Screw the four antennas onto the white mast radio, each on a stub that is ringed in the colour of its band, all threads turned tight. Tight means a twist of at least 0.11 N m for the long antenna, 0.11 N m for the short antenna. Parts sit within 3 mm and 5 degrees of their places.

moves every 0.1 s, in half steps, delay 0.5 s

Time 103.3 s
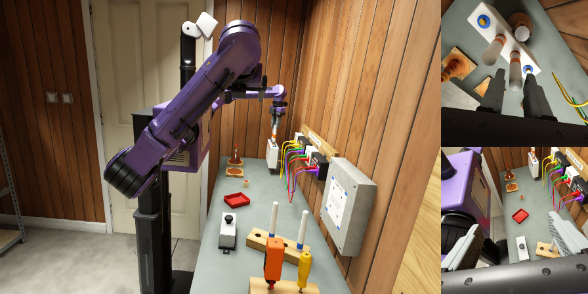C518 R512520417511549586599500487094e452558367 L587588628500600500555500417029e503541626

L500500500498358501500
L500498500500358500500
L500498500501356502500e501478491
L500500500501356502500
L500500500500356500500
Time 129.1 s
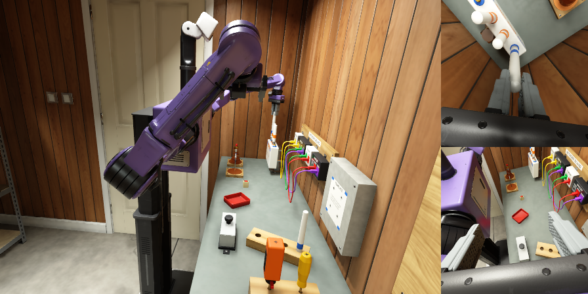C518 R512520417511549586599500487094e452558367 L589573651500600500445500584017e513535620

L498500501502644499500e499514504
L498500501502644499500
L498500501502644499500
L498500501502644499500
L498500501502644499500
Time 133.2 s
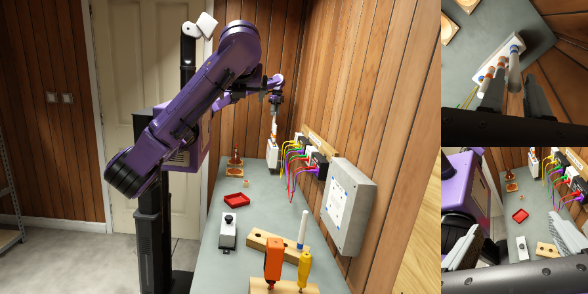C518 R512520417511549586599500487094e452558367 L589573651500600500579500561029e513539621

L500500500500356500500
L500498500500356500500e499490498
L500498500500356500500
L500500500498356501500
L500500500500356500500
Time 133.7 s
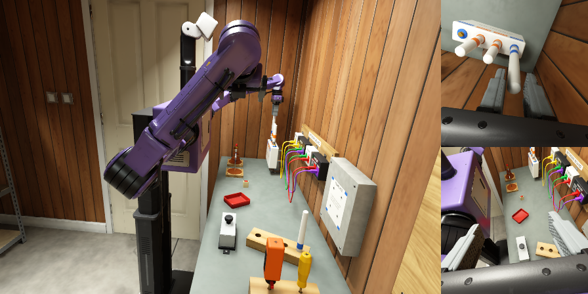C518 R512520417511549586599500487094e452558367 L589573651501600500487500599029e512537621

L500500500499362498500e497490499
L500498500500402500500
L499500498499446498500
L500500500500482500500
L500500500500496500471
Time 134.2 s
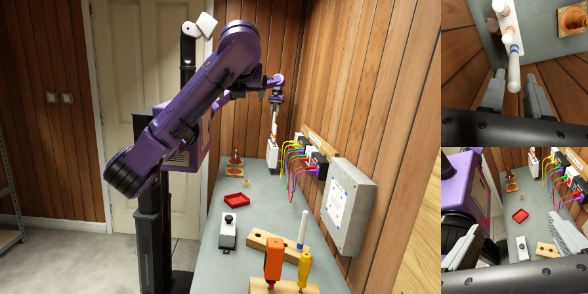C518 R511520417511549586599500487094e452558367 L589573651500600500408500539029e513535620

hold
hold
hold
L498500501500508500500
L498500501500548500500
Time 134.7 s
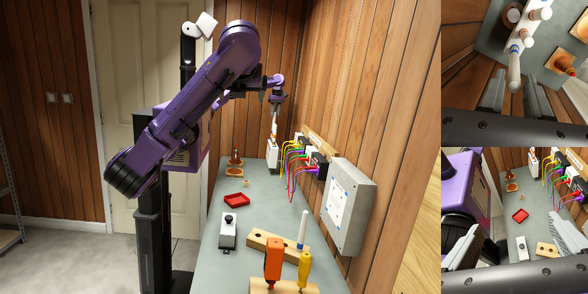C518 R511520417511549586599500487094e452558367 L589573651500600500403500475029e512533619

L498500501500592500500
L499500498500626500500
L497500499500640500500e500516506
L497500499500644500500
L498500501500644500500
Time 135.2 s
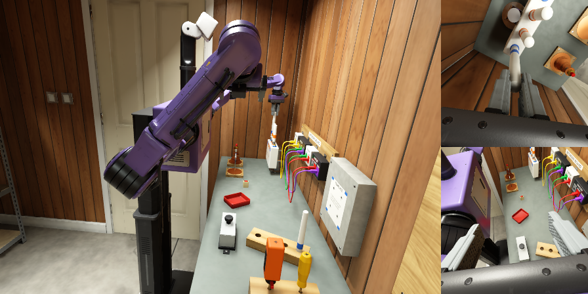C518 R512520417511549586599500487094e452558367 L589573651500600500403500476017e512533619

L497500499502644499500
L498500501502644499500
L498500501502644499500e500516506
L498500501500644500500
L498500501500644500500
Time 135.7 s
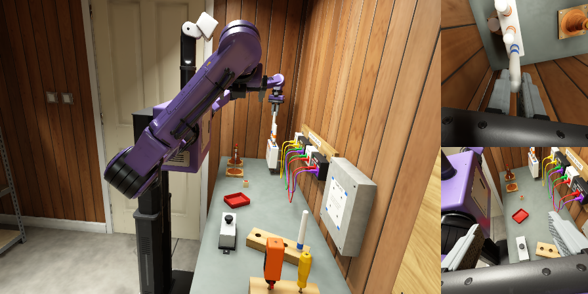C518 R512520417511549586599500487094e452558367 L589573651500600500416500554017e512535620

L498500501502644499500
L498500501502644499500
L498500501502644499500
L498500501502644499500e504514505
L498500501502644499500
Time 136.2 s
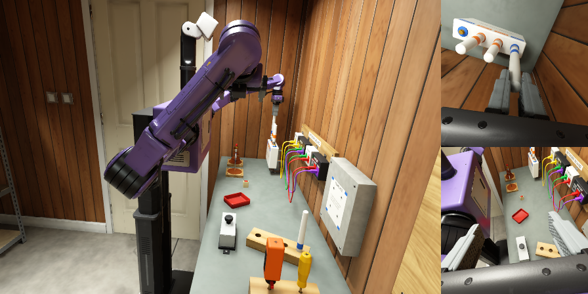C518 R512520417511549586599500487094e452558367 L589573651500600500505500600017e513538620

L499500503502644499500
L499500503502646499500
L499500503502644499500
L499500503502644499500
L499500503502644499500e501514504
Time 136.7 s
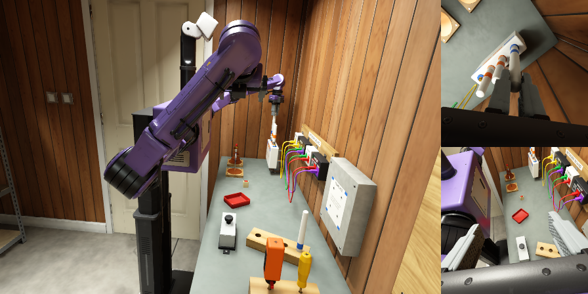C518 R512520417511549586599500487094e452558367 L589573651500600500589500546017e513540621

L499500503502644499500
L498500501502644499500
L498500501500638500500
L498500501500598500500
L498500501500554500500
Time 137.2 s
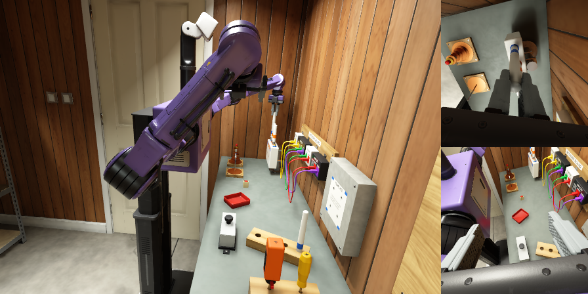C518 R512521417511549586599500487094e452558367 L589573651500600500589500455017e514542621

hold
hold
hold
hold
L500500500500498500512
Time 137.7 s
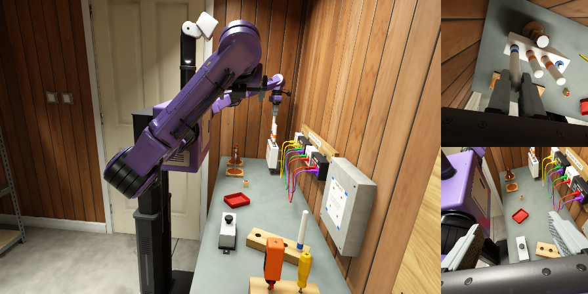C518 R512521417511549586599500487094e452558367 L589573651500600500501500400017e514544621

hold
hold
hold
L500500500500476500500
L500500500500432500500
L500498500500390500500
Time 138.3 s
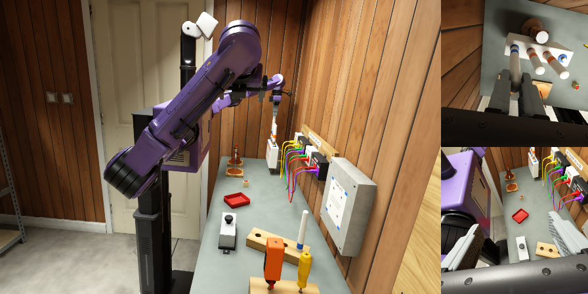C518 R512521417511549586599500487094e452558367 L589573651500600500493500400017e514544621

L500498500499366498500e501496502
L500498500499358498500
L500500500500356500500
L500500500500356500500
L500500500500356500500
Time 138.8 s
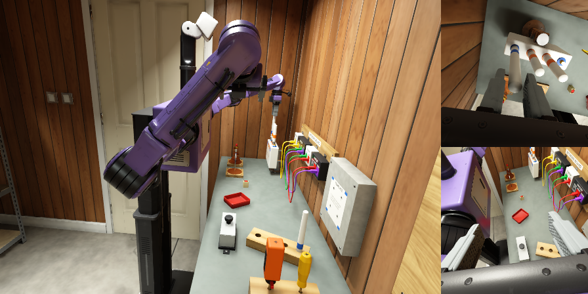C518 R512520417511549586599500487094e452558367 L589574651500600500507500400029e514543621

L500500500500356500500
L500498500498356501500
L500500500497354499500e500494500
L500500500500356500500
L500500500500356500500
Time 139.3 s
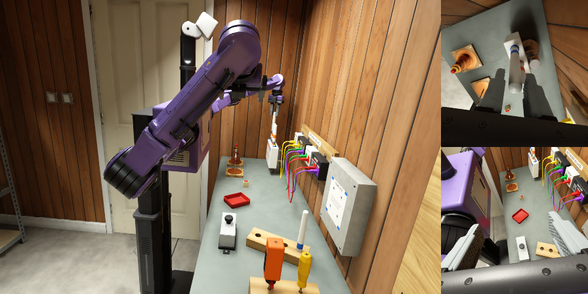C518 R511520417511549586599500487094e452558367 L589573651500600500588500452029e514542621

L500500500500356500500
L497500499500356500500
L497500499500356500500e498494501
L498498501498356501500
L500500500497356499500
